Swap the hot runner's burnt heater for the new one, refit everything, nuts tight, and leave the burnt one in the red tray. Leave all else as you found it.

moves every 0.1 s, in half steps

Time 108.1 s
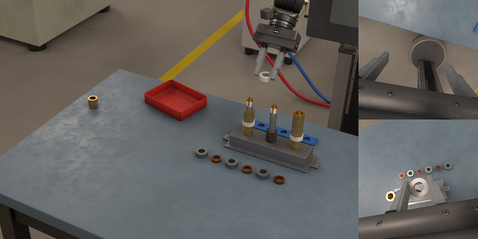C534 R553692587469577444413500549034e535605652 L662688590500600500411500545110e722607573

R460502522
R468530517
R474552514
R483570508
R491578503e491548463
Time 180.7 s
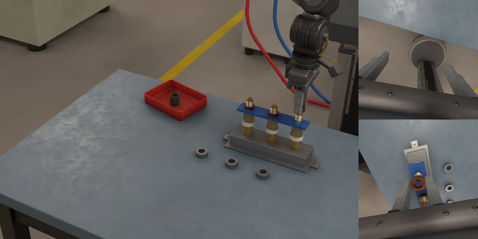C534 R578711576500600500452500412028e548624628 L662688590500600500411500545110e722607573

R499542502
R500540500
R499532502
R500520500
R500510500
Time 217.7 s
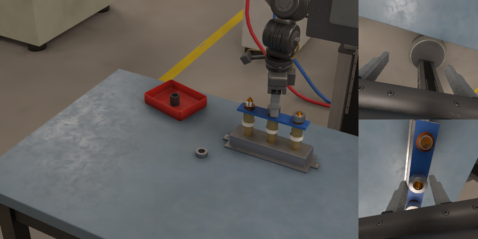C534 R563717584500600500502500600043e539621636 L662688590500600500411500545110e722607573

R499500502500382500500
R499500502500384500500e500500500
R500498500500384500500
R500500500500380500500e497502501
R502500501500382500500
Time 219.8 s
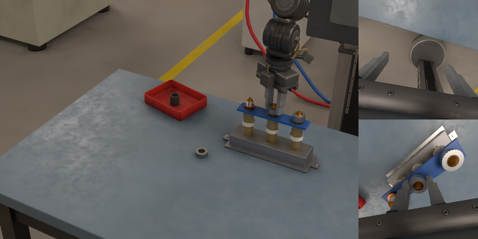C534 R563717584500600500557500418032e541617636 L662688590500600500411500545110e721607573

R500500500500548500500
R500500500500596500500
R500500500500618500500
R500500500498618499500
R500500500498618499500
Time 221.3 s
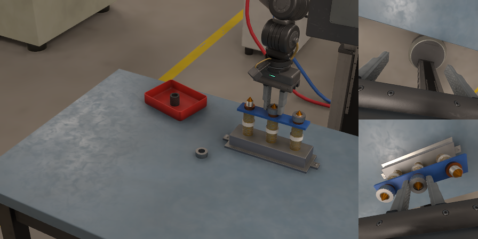C534 R562717584500600500426500568032e533629635 L662688590500600500411500545110e721607573

R502500501500618500500
R502500501500616500500e503496499
R502500501500620500500e503496499
R502500501500618500500e503498499
R502500501500618500500e500500500
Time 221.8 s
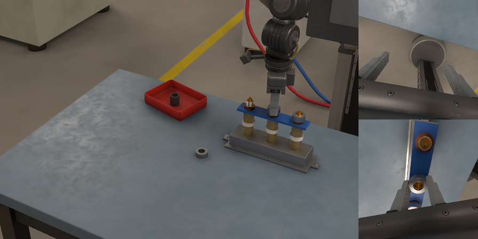C534 R562717584500600500524500597032e533629635 L662688590500600500411500545110e721607573

R502500501500620500500e498504499
R502500501500618500500e503498499
R500500500500618500500
R500500500500618500500e499498502
R500500500500618500500e500498500
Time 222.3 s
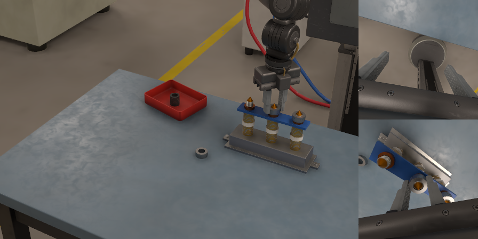C534 R562717584500600500594500535032e533629635 L662688590500600500411500545110e722607573

R500500500500610500511
R500500500500570500500
R500500500500528500500
hold
hold
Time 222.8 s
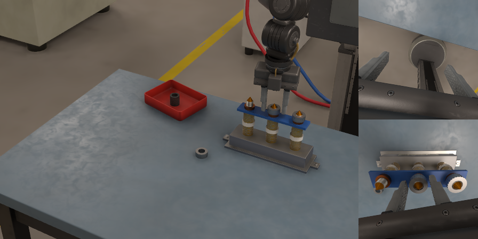C534 R562717584500600500596500472043e532631635 L662688590500600500411500545110e721607573

hold
R500500500500452500500e506486502
R500500500500404500500
R500498500500382500500
R500500500500382500500e512478503
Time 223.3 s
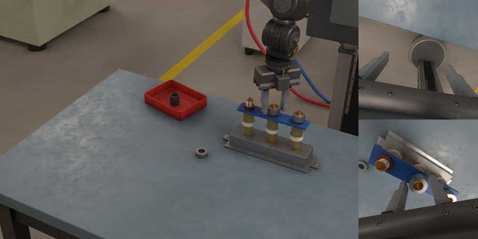C534 R562717584500600500593500536043e534628635 L662688590500600500411500545110e721607573

R500500500500382500500
R500500500500382500500
R500498500500380500500e514476504
R500500500500382500500
R500498500500382500500
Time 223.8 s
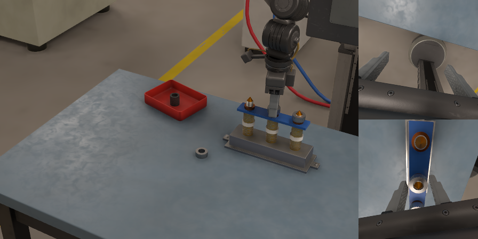C534 R562717584500600500512500599043e538622636 L662688590500600500411500545110e721607573

R500500500500382500500
R500500500500382500500e506490502
R501500503500380500500e497502501
R499500502500380500500
R500500500500380500500e497504501
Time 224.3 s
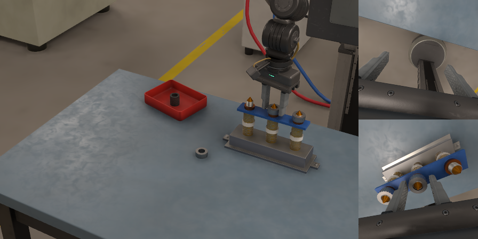C534 R562717584500600500418500558043e539620636 L662688590500600500411500545110e721607573

R500498500500384500500
R500500500500382500500e497502501
R500500500500382500500
R500500500500380500500e496504500
R500500500500380500500
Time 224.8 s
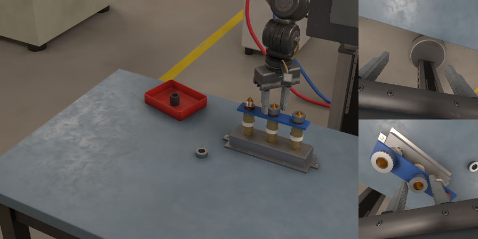C534 R562717584500600500406500466043e539620636 L662688590500600500411500545110e721607573

R500500500500382500500e497502501
R502500501500382500500
R500500500500380500500e497502501
R500498500500382500500
R500500500500384500500e497504501
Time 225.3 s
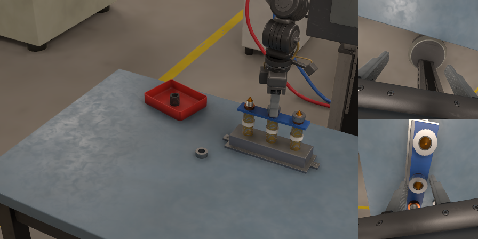C534 R563717584500600500497500400043e539619636 L662688590500600500411500545110e721607573

R500500500500384500500
R499500502500390500480
R500498500500428500500
hold
R500500500
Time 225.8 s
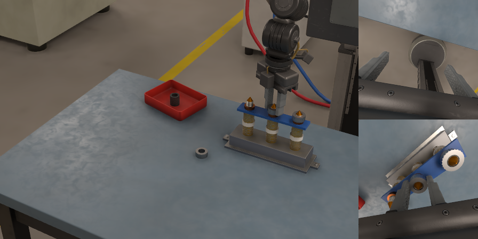C534 R563717584500600500557500418033e541618636 L662688590500600500411500545110e722607573

hold
hold
R500500500500548500500
R500500500500596500500
R500500500500616500500
R500500500500616500500
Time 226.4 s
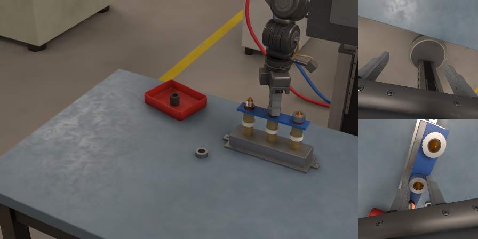C534 R563717584500600500505500400032e538621636 L662688590500600500411500545110e722607573

R500500500500616500500
R500500500500618500500
R500500500500620500500
R500500500500620500500e489518498
R500500500500620500500
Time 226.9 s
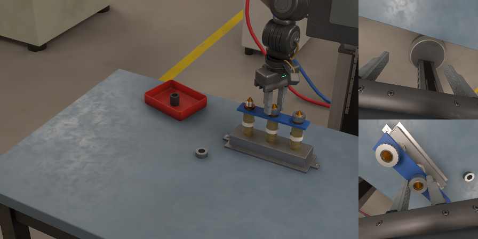C534 R562717584500600500410500457032e534627635 L662688590500600500411500545110e722607573

R500500500500618500500
R500500500498618499500e494504501
R500500500498618499500
R500500500500618500500e501496503
R500500500500618500500e502498501
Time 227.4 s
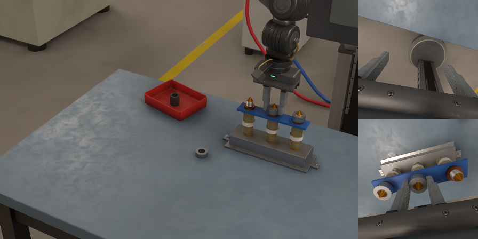C534 R562717584500600500419500559032e533629635 L662688590500600500411500545110e721607573

R502500501500618500500e499498502
R502500501500618500500e499498502
R502500501500618500500
R500500500500618500500e500498500
R500500500500618500500
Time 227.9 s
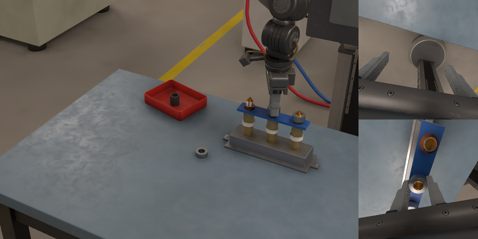C534 R562717584500600500514500599032e533629635 L662688590500600500411500545110e721607573

R500500500499618502500e502496501
R500500500499618502500e502498501
R500500500499618502500e502496501
R500500500499618502500e500498500
R500500500499618502500e500500500
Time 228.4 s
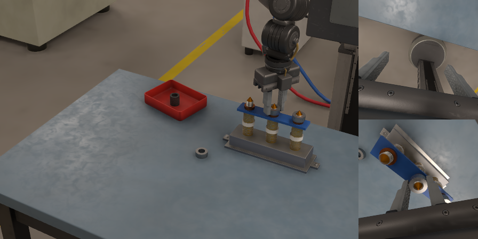C534 R562718584500600500589500545032e533629635 L662688590500600500411500545110e721607573

R500500500499620502500e502498501
R500500500500614500500
R500500500500576500500
R500500500500530500500
hold
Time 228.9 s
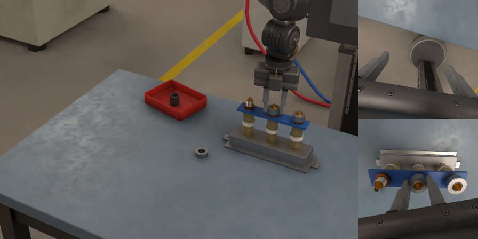C534 R562718584500600500597500475032e533630635 L662688590500600500411500545110e722607573

hold
R500500500500506500519
hold
hold
hold
hold
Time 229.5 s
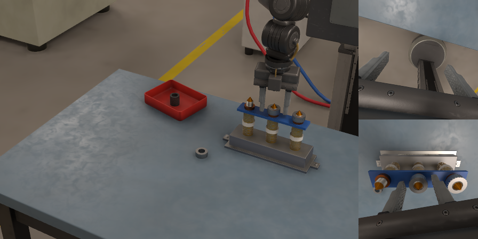C534 R562718584500600500596500473051e533631635 L662688590500600500411500545110e722607573

hold
R500498500500500500505
R500486500
R500470500500496500500
R493452500500480500500e507460514
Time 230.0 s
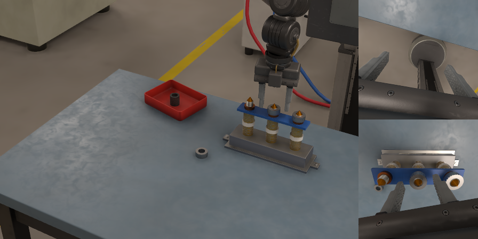C534 R562714584500600500597500475056e533629635 L662688590500600500411500545110e722607573

R483440501500464500500e510448521
R468440498500448500500e509446527
R450454496500438500500e504456527
R427472495500424500500
R409490494500412500500
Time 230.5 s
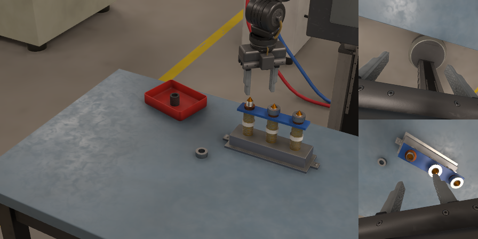C534 R549702583500600500595500530056e534617642 L662688590500600500411500545110e722607573

R396510492500404500500
R391526492499398502500
R398540491499396502500e477530499
R409554494499398502500e465558492
R427570495499402502500e461576487
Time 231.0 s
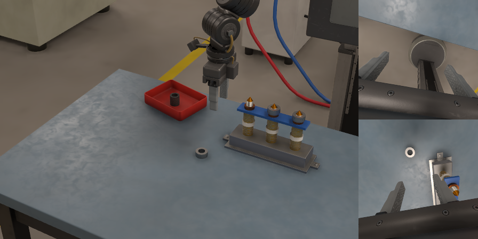C534 R524711581500600500535500594056e528623643 L662688590500600500411500545110e722607573

R441584495499404502500e468576487
R456596498499402502500e475578484
R469602499501400503500e481578485
R484598499499412502500e485574486
R494586498500428500500e489566491
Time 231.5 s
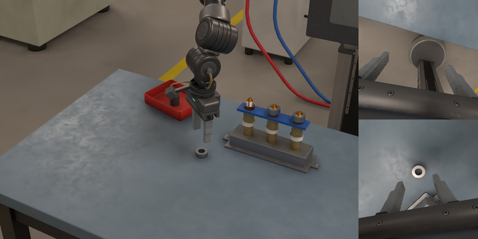C534 R515734581500600500459500591056e522644639 L662688590500600500411500545110e722607573

R500562500500458500500e494544494
R502540501500482500500e498526496
R503518499e498514499
R500506500
R500500500
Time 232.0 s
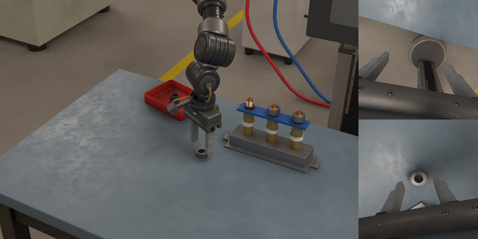C534 R515744580500600500442500581056e521651638 L662688590500600500411500545110e722607573

hold
R500500500
R500508500
R502520501
R501528503
R499530502
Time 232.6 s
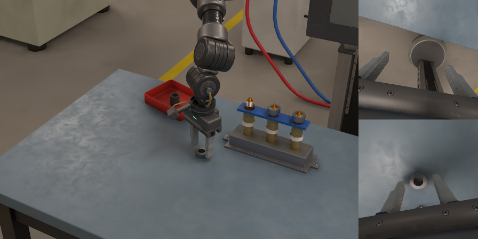C534 R515748581500600500442500581056e521653637 L662688590500600500411500545110e722607573

R498522499
R500514500
hold
hold
hold
R500500500500498500470
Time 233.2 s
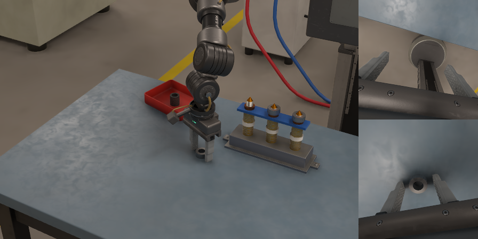C534 R515751581500600500442500581056e521656637 L662688590500600500411500545110e722607573

hold
hold
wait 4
R500498500500500500493
R500498500500500500504
hold
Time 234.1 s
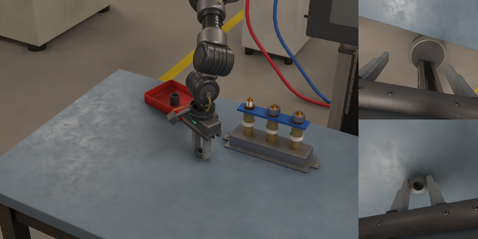C534 R515751581500600500441500581032e521656637 L662688590500600500411500545110e722607573

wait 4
R500488500
R500472500500496500500
R502450501498474499500e492472512
R502436501500446500500
R499424502500418500500
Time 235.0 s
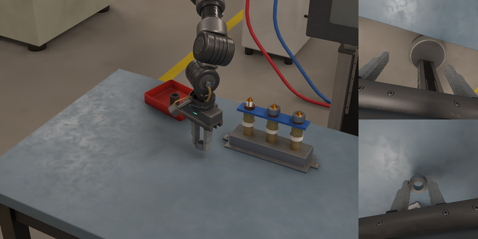C534 R515742581500600500427500568032e521650639 L662688590500600500411500545110e722607573

R502422501500398500500e506444509
R503420499500390500500
R505422503500390500500e511446509
R511424505500390500500e511444512
R521428509500392500500e513442513
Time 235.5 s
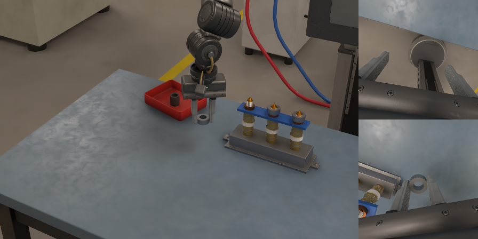C534 R516721581500600500402500478032e523634642 L662688590500600500411500545110e721607573

R533432512502392501500e512446518
R544440517502390501500
R555456521500390500500
R565468525500388500500e503464521
R571482527501390498500
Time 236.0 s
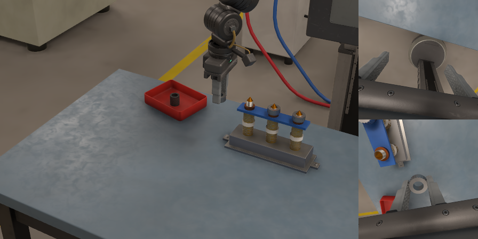C534 R528708586499600499466499406032e525621647 L662688590500600500411500545110e721607573

R572494525501392498500
R569502526500400500500
R565508525500412500500
R550506518500444500500
R533504512501476498500
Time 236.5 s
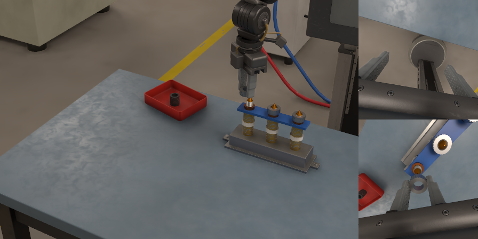C534 R544708592500600499543500410032e528616649 L662688590500600500411500545110e722607573

R517502506501494498500
hold
R500500500500500500500
hold
R500500500
R500510500
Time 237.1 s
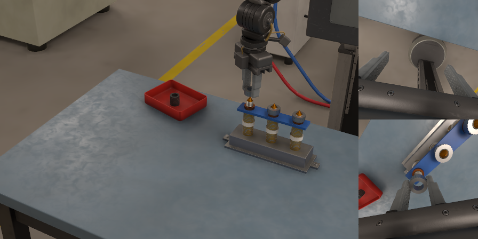C534 R547708593500600500548500412032e528616649 L662688590500600500411500545110e722607573

R500522500
R500534500
R500538500
R500526500
R500514500
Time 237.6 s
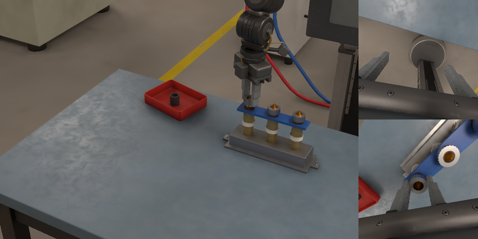C534 R547716593500600500548500412032e527620646 L662688590500600500411500545110e722607573

R500504500
hold
R500500500
hold
R500500500500508500500
R500500500500548500500
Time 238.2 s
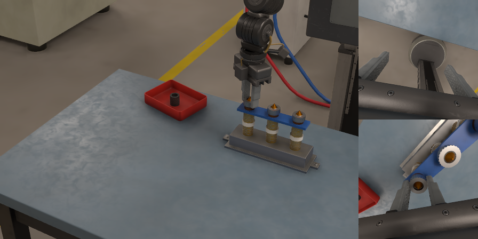C534 R547717593500600500546500411032e526621646 L662688590500600500411500545110e722607573

R500500500500592500500
R500500500500614500500e491514499
R500500500500618500500
R499500502500618500500
R499500502500618500500
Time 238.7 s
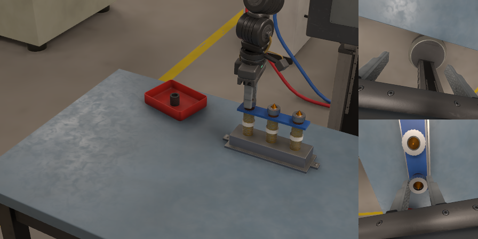C534 R547717593500600500463500407032e524625646 L662688590500600500411500545110e722607573

R501500503500618500500
R501500503500618500500
R501500503500620500500e498506499
R501500503500618500500e503494499
R501500503500618500500
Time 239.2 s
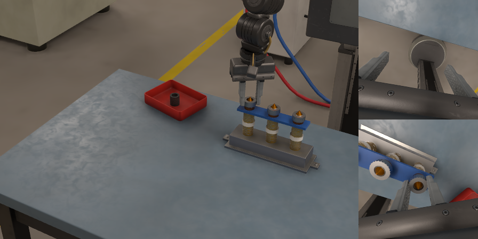C534 R547717592500600500400500499032e522628646 L662688590500600500411500545110e722607573

R501500503500618500500e503496499
R501500503500618500500
R502500501500618500500e498504499
R502500501500620500500e502496501
R502500501498618499500
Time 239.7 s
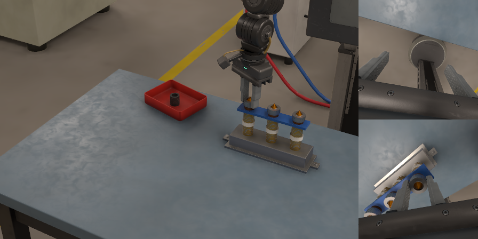C534 R547717592500600500451500587032e522628645 L662688590500600500411500545110e721607573

R503500502500618500500e499500502
R502500501500616500500e502494501
R502500501498618499500
R502500501498618499500e499500502
R502500501498620499500e502496501
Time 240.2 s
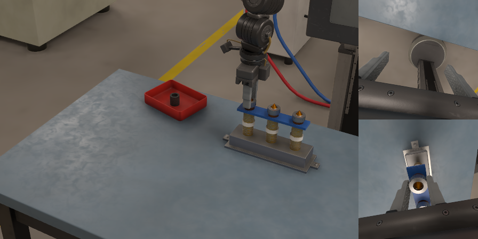C534 R547717593500600500544500590032e522629646 L662688590500600500411500545110e721607573

R502500501498620499500
R502500501498618499500e500498500
R503500499500618500500
R502500501500618500500e497510498
R502500501500608500510
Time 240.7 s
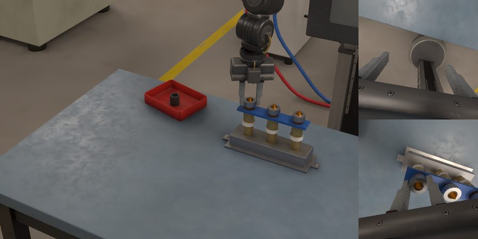C534 R547717593500600500600500493032e522629645 L662688590500600500411500545110e721607573

R500500500500572500500
R500500500500528500500
hold
hold
hold
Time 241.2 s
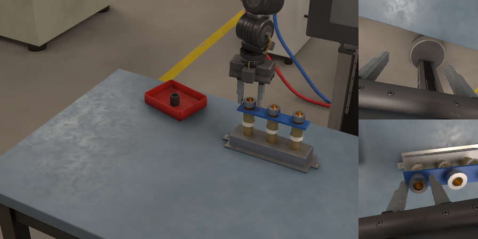C534 R547717593500600500593500462042e521631645 L662688590500600500411500545110e722607573

R500500500500452500500e506486502
R502500501500404500500
R502498501500384500500
R500498500500382500500e508482503
R498500499500380500500
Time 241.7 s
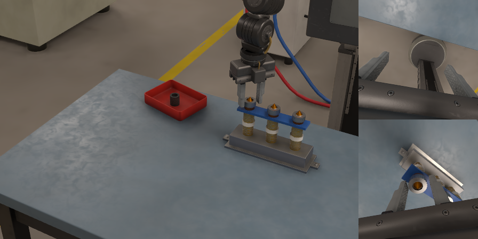C534 R547717593500600500589500546042e523627646 L662688590500600500411500545110e722607573

R500500500500382500500e511478502
R500500500500382500500
R500498500500382500500
R500500500500382500500e513478501
R500500500500382500500e506490502
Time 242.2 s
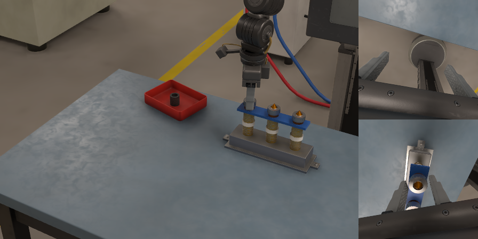C534 R547717593500600500502500600042e526622646 L662688590500600500411500545110e721607573

R500498500500382500500
R500500500500382500500e496504502
R500500500500380500500
R499500502500382500500
R500498500500382500500e496502502
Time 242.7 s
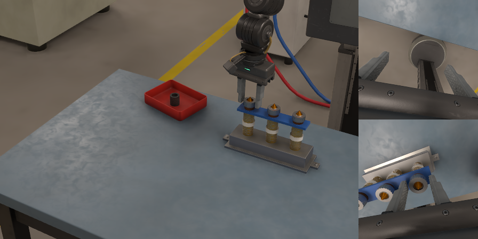C534 R547717593500600500413500549042e527621646 L662688590500600500411500545110e722607573

R500498500500382500500
R500500500500382500500e494504501
R500500500500382500500
R500500500500380500500
R500498500500382500500e497504501
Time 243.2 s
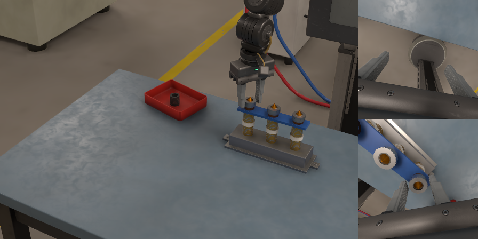C534 R547717593500600500416500446042e527621646 L662688590500600500411500545110e721607573

R500498500500382500500
R499500502500380500500e494506501
R500500500500380500500
R500502500500384500500
R500500500500382500500
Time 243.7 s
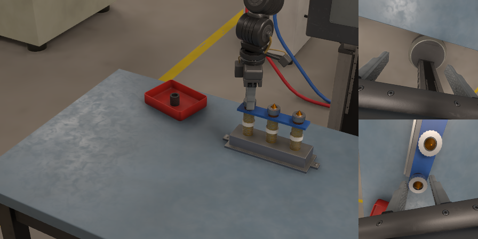C534 R547717593500600500507500400042e527621646 L662688590500600500411500545110e721607573

R500498500500390500480
R500498500500430500500
R500500500500474500500
hold
R500500500500500500500
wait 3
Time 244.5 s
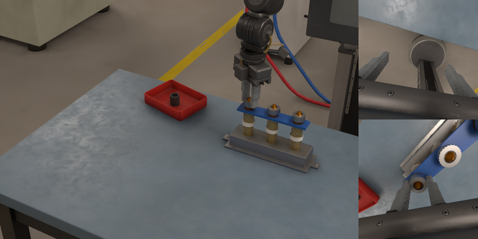C534 R547717593500600500548500412032e528619646 L662688590500600500411500545110e721607573

R500500500500548500500
R500500500500596500500
R500500500500616500500
R500500500500618500500
R500500500500618500500e490516501
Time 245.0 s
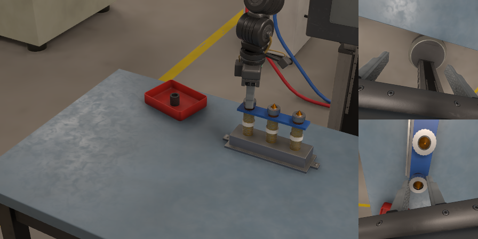C534 R547717593500600500474500403032e525623646 L662688590500600500411500545110e721607573

R500500500500618500500
R500500500498620499500
R500500500498620499500
R500500500500618500500
R500500500500618500500e491514499
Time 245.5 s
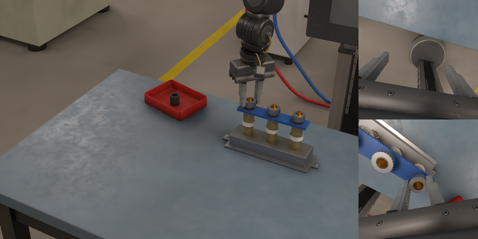C534 R547717593500600500403500477032e522628646 L662688590500600500411500545110e722607573

R500500500500618500500e497504501
R500500500500618500500e502496501
R500500500500620500500
R500500500500618500500e502494501
R500500500500618500500
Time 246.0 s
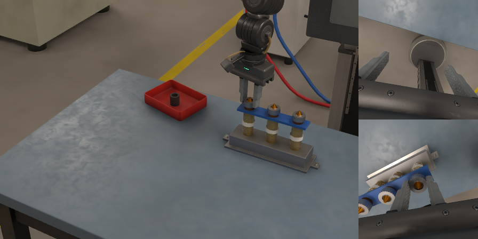C534 R547717593500600500426500567032e522628645 L662688590500600500411500545110e722607573

R500500500500620500500e499500502
R500500500500618500500e502496501
R500500500500618500500
R500500500499618502500e497502501
R500500500500618500500e502496501
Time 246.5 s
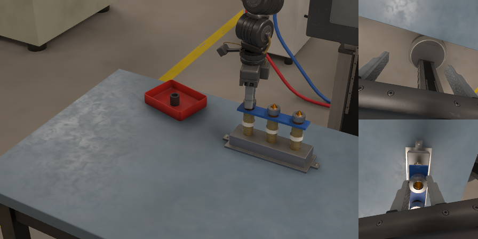C534 R547717593500600500524500597032e522629645 L662688590500600500411500545110e722607573

R500500500500620500500
R500500500499618502500e502496501
R500500500500618500500e502494501
R500500500500620500500
R500500500500618500500e498504499
